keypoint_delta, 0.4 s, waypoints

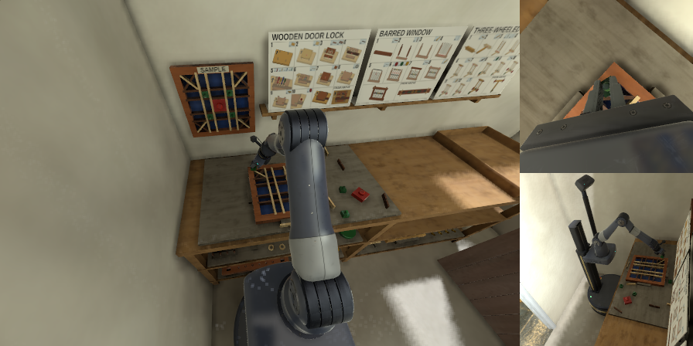R -34 650 649, -43 86 29, 42 -10 90, 14. Base. Head -8 48. Camera 769, 0 74 67, 100 0 0

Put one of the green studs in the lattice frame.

R593512464503502486480503464
